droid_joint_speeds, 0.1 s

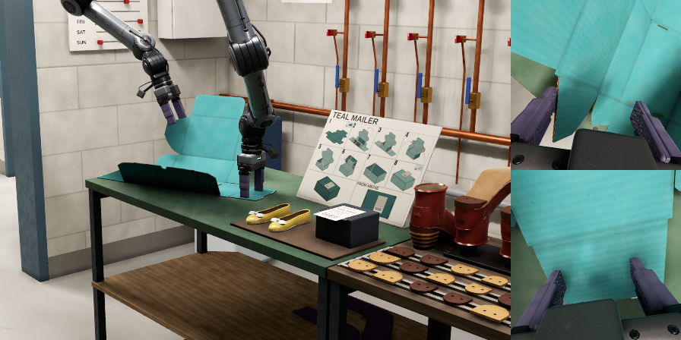R joints 3 26 -49 72 -30 -49 -32, 270 -193 815, 0 0 -100, 96 29 0, 82. L joints 22 62 -73 107 -29 -22 45, 314 229 989, 18 -36 -91, -87 -49 2, 94. Torso joints 729. Base. Camera -1323 -1802 1405, 69 69 -23, 71 -71 1

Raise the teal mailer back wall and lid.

[0.00, 0.00, 0.00, 0.00, 0.00, 0.00, 0.00, 0.12, -0.25, 0.30, -0.14, 0.65, 0.13, -0.27, -0.33, 0.00, 0.000, 0.000, 0.000, 0.00]
